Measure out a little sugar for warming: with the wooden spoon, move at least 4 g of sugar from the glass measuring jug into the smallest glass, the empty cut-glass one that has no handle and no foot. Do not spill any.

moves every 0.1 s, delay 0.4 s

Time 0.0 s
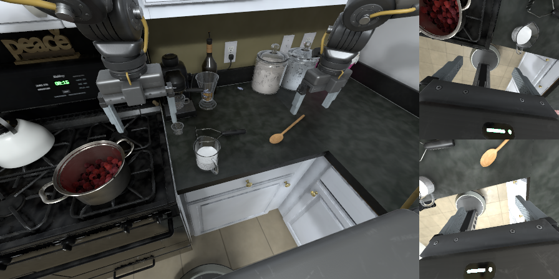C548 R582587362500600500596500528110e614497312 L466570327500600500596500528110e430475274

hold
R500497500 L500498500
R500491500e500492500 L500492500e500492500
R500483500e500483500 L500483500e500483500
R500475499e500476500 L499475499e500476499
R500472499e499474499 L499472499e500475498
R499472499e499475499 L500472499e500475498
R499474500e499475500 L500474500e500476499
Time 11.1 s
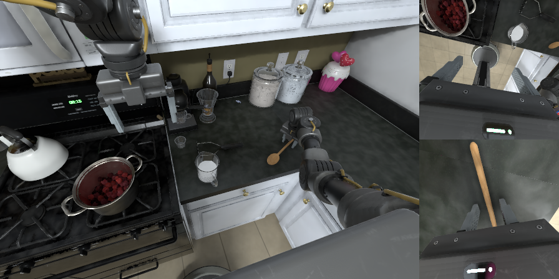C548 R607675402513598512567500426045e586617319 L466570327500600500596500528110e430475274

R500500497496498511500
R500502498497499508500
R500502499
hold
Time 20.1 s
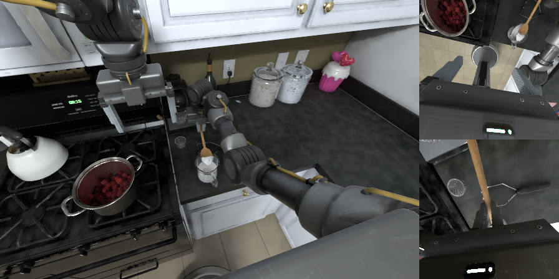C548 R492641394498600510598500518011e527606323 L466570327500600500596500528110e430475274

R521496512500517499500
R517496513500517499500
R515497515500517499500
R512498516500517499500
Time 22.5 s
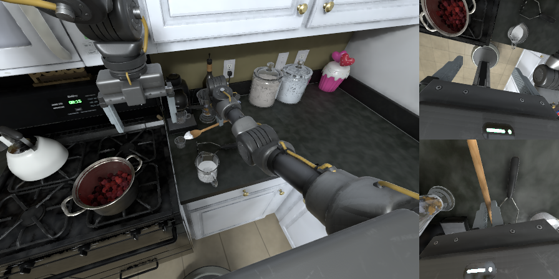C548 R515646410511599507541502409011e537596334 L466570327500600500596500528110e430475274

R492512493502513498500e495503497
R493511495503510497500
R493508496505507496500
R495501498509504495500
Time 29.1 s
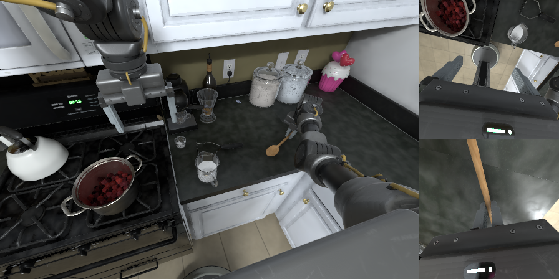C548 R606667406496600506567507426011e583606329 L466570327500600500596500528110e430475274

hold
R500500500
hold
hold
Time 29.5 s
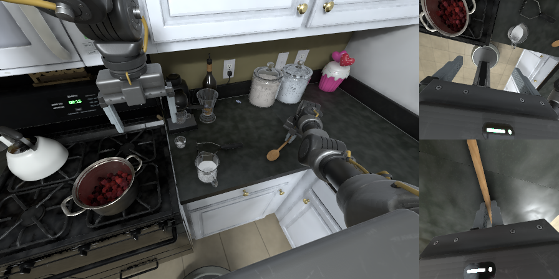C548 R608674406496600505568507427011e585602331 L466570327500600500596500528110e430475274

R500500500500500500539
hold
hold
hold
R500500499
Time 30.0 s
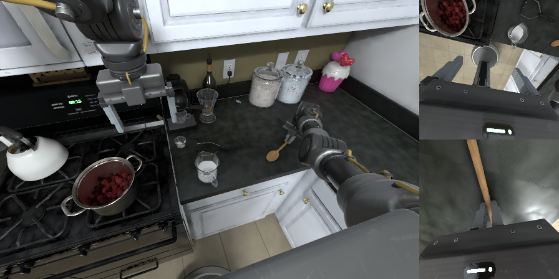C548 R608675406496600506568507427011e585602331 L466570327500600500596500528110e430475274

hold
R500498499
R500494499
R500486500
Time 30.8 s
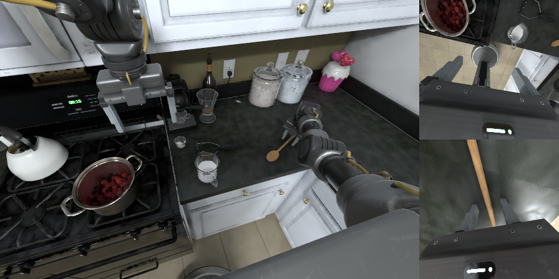C548 R608674405496600506568507427050e585603331 L466570327500600500596500528110e430475274

R497459489
R496460487
R495464486
R496471488
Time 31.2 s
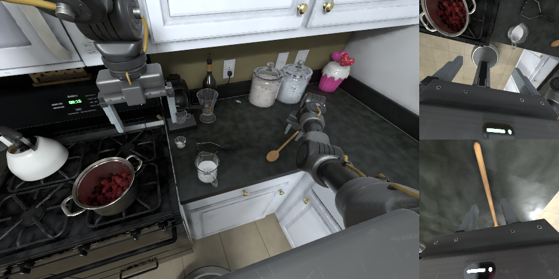C548 R608661405496600506568507427050e584607328 L466570327500600500596500528110e430475274

R497481492
R499490496
R500496498
hold
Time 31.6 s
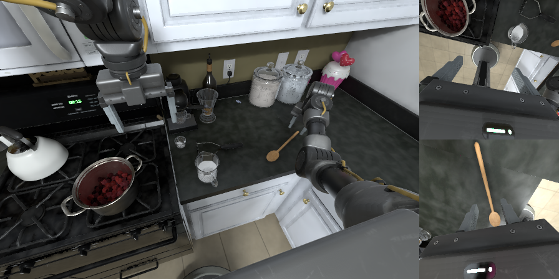C548 R606646400496600506568507427050e584610326 L466570327500600500596500528110e430475274

hold
hold
hold
hold
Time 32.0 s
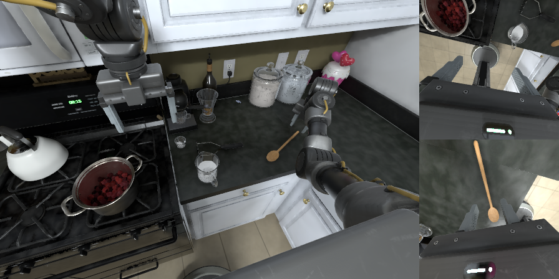C548 R606643398496600506568507427050e584611325 L466570327500600500596500528110e430475274

hold
hold
hold
hold
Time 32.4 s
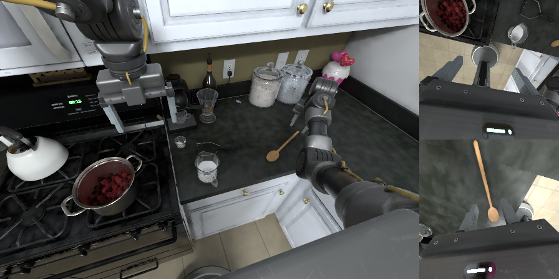C548 R606643398496600506568507427050e584611325 L466570327500600500596500528110e430475274

hold
hold
hold
hold
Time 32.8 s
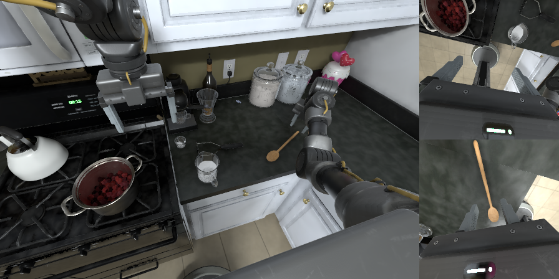C548 R606643398496600506568507427050e584611325 L466570327500600500596500528110e430475274

done
